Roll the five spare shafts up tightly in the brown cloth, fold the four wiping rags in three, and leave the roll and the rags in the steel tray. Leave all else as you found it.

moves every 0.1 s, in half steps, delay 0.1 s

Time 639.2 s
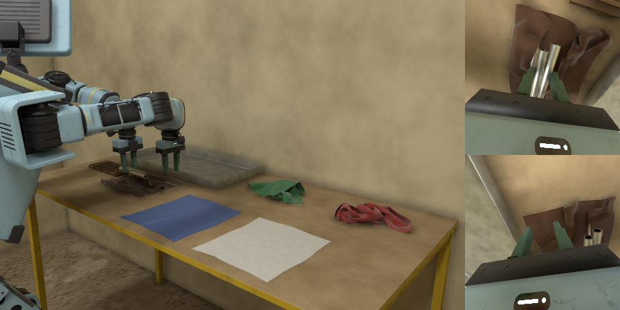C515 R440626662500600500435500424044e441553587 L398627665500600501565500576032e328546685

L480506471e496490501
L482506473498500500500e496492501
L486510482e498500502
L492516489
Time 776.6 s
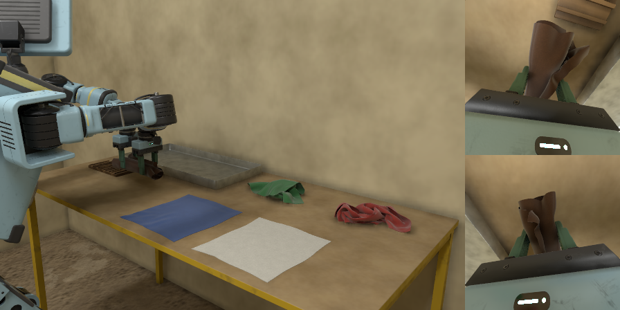C515 R419625655500600500435500424050e444554583 L397624673500600500565500576050e324549688

hold
B501501500
B502502500
B503503500
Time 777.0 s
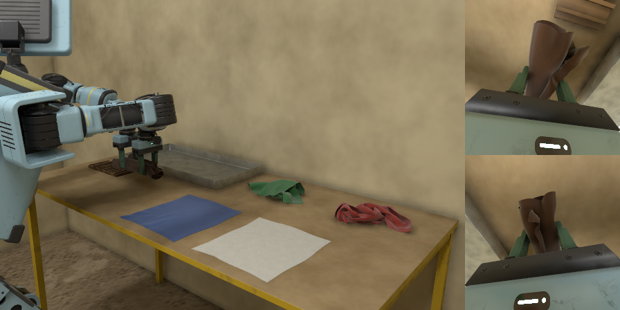C515 R419625655500600500435500424050e444554583 L397624673500600500565500576050e324549688

B504504500
B505505500
B506506500
B506507500
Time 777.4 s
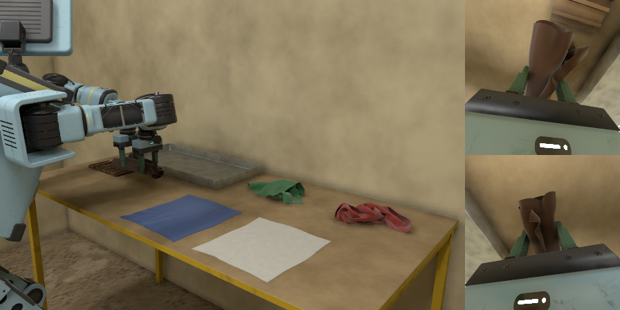C515 R419625658500600500435500424050e444554585 L397624676500600500565500576050e324549690

B506507500
B507507500
B507507500
B507508500
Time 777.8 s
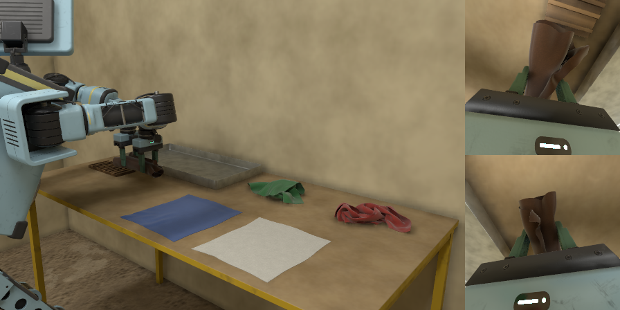C515 R418625662500600500435500424050e443554589 L396624680500600500565500576050e323549694

B507508500
R500498498500500498505 B507507500
R500498500500500500505 L498498500500500500495 B506506500
R500500500500500500505 L502500500 B500500500
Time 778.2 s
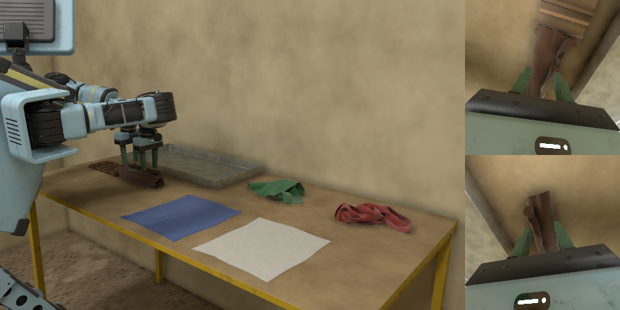C515 R418625666500600500435500424041e443553593 L396624685500600500565499576044e323549699

R500500500500500500505 L502500500500500500495
R501498494500500500505
R500498498500500500505 L499498496500500500495
R499502504500500500505 L499502504500500500500
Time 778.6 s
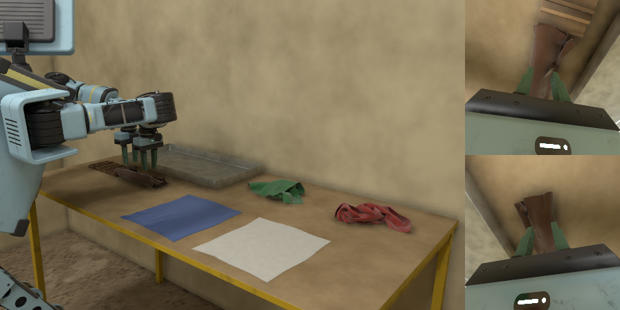C515 R419624665500600500435500424031e443554593 L396623684500600501565499576031e323549699

R500502502500500500505 L499502504500500500495
R500500498500500500505
R500498498500500500505 L500500498500500500495
R500500500500500500505 L500500500
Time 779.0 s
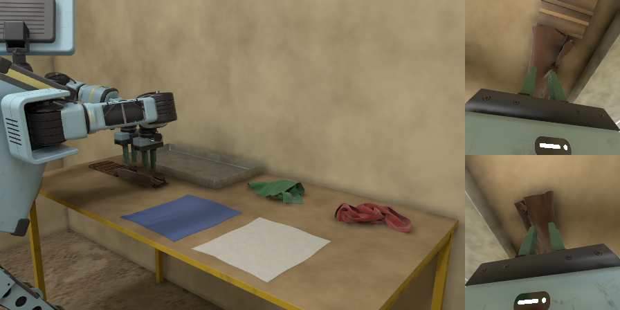C515 R418625665500600500435500424021e443554593 L396624684500600501565499576021e323549699

R500500502500500500505 L500500500500500500495
R500500500500500500505 L500500500
R500500500500500500505 L500500500500500500495
R500500500500500500505
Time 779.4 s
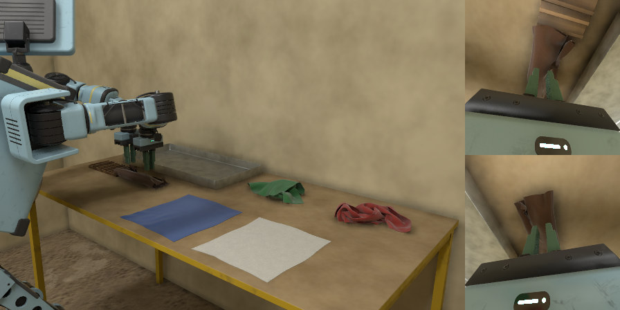C515 R418625665500600500435500424011e443554593 L396624684500600501565499576011e323549699

R500500500500500500505 L500500500500500500497
R500500500500500500505
R500500500500500500505 L500500500500500500497
R500500500500500500505
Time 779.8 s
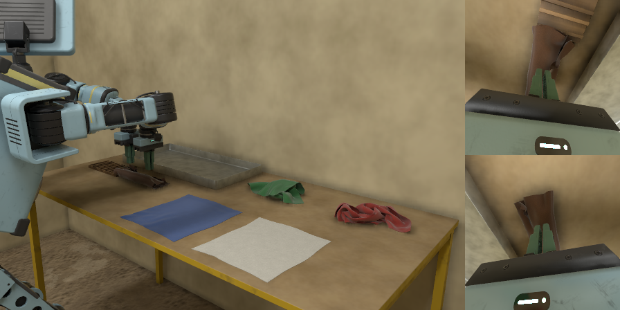C515 R418625665500600500435500424000e443554593 L396624684500600501565499576000e323549699

R500500500500500500490
hold
hold
hold
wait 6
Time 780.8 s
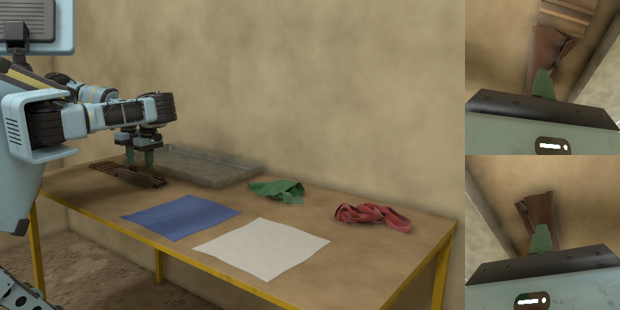C515 R418625665500600500435500424000e443554593 L396624684500600501565499576000e323549699

hold
hold
hold
hold
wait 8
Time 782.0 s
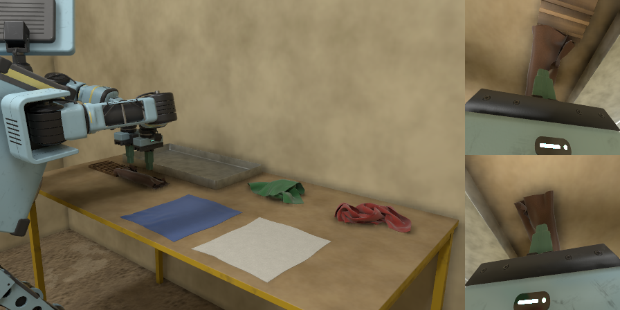C515 R418625665500600500435500424000e443554593 L396624684500600501565499576000e323549699

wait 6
R498500498 L498500498 B501500500
R499500494 L499500494 B502501500
R499500492 L499500492 B504502500
R497500490 L497500490 B505503500
R496500487 L496500487 B506503500
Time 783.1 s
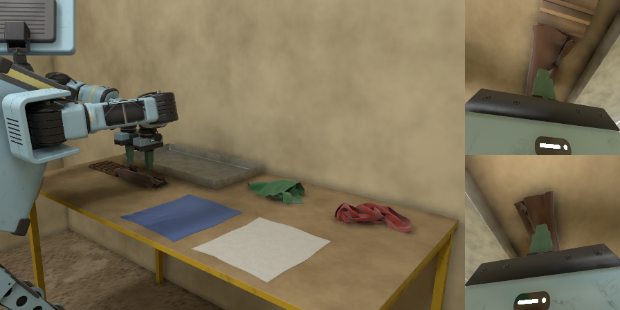C515 R418625665500600500435500424000e444554594 L396624684500600501565499576000e323549700

R496500483 L496500483 B507503500
R495500481 L497500481 B508504500
R495500479 L495500479 B510505501
R493500477 L493500477 B511505501
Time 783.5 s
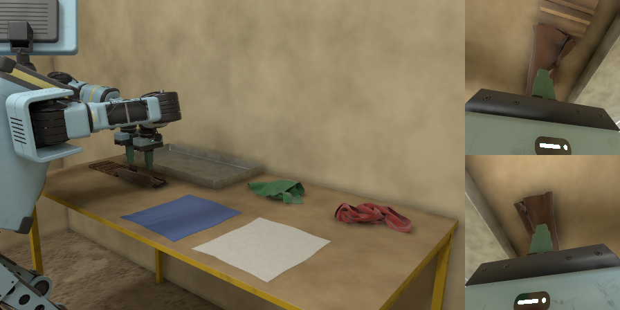C515 R418625665500600500435500424000e446553594 L396624684500600501565499576000e324548703

R492500475 L494500475 B512506500
R492500471 L494500471 B512506500
R492500471 L494500471 B513506500
R492500471 L492500471 B513507501
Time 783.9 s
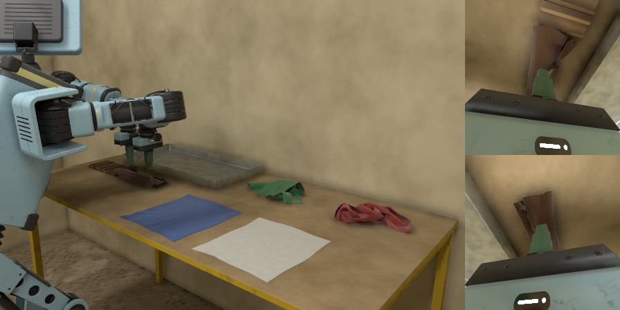C515 R418625665500600500435500424000e450553596 L396624684500600501565499576000e326548708

R492500469e511490481 L492500469e503490494 B514507501
R490500468 L491500466e509490493 B515507500
R490500468 L491500466e507494495 B515507500
R491502466 L491502466e507494495 B515508500
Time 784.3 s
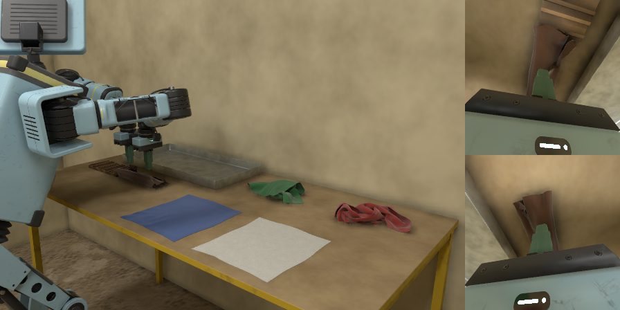C515 R418625665501600500435500424000e454551599 L395624684501600501565499576000e328546713

R491500466 L491500466e507496495 B515508501
R491500466 L491500466e507496495 B515508501
R491500466 L493500467 B515507501
R491500466 L493500467 B515507500
